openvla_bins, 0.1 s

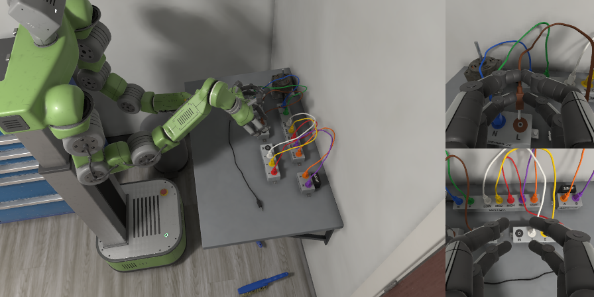R 139 -86 1324, 66 35 67, 14 82 -56, 24, tips 18 -20 147, 18 20 146, -18 20 147, -18 -20 147. L 158 -213 1516, 93 -11 34, 28 82 -50, 0, tips 18 6 143, 18 -5 142, -18 -11 146, -18 12 146. Base. Camera 1246, -6 -56 -82

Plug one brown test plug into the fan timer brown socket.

128 128 128 128 128 128 49 128 128 128 128 128 128 128 128 128 128 128 128 128 128 128 128 128 128 10 128 132 129 128 122 130 128 122 130 128 134 130 128 128 128
